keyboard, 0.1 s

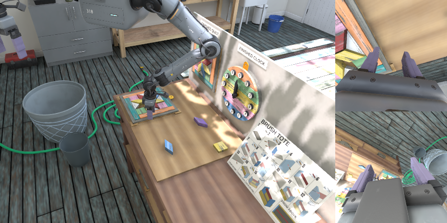R -547 399 822, 0 100 0, -91 0 41, 94. L -90 941 1135, 0 100 -1, -15 0 -99, 56. Base. Camera 1034, 0 63 78, 100 -1 0

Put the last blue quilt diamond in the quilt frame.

L> d14 s27 e6
